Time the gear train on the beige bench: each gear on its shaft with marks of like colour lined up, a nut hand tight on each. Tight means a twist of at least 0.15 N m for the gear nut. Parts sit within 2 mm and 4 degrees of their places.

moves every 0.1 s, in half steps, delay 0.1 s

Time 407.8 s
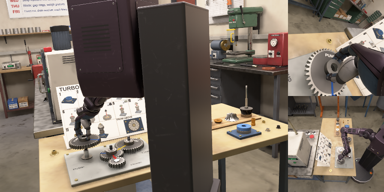C513 R434594501500600500426500567036t513514605i521563605m505563605r491536547l481535543e507528518

hold
hold
hold
R496494498501494502500
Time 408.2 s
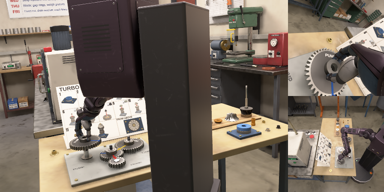C513 R434595501500600500426500567036t513514605i521563605m505563605r491536547l481535543e507528517

R496498498501488502500
R499500498
R502500499500496500500
R501500497
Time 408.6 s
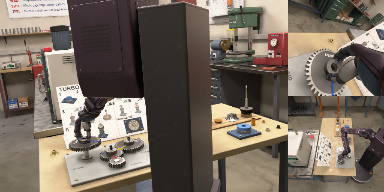C513 R433596501500600500422500563036t513514605i521563605m505563605r491536547l481535543e507528517

R501500497
R501502497
R501502497
R500502496
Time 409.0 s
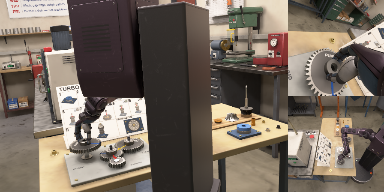C513 R433598501500600500422500563036t513514605i521563605m505563605r491536547l481535543e507529517

R500500496
R501500497
R502500499
R501502497
